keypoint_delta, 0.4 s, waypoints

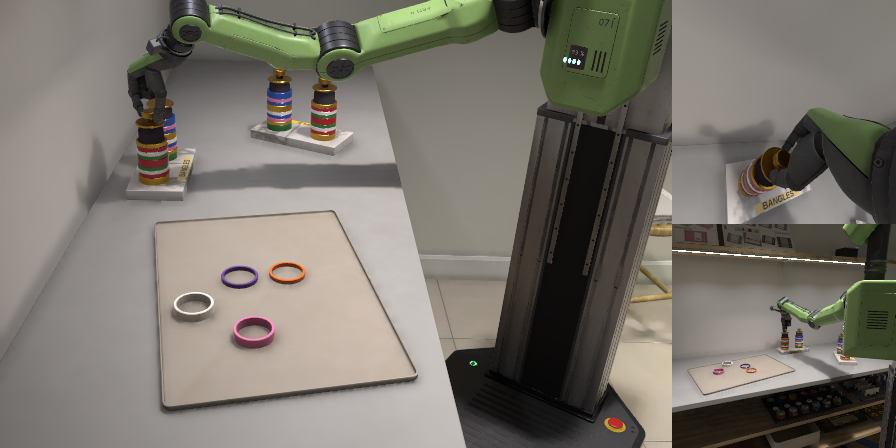R -334 488 1339, 0 100 0, -80 0 59, 18, tips 17 25 124, 14 71 125, 7 44 69, -10 42 62. Base. Camera 1450, 2 47 88, 100 -5 0

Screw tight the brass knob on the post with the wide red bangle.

R500499501491500506510500492t480508500i518491500m500500499r500500500 B500500500
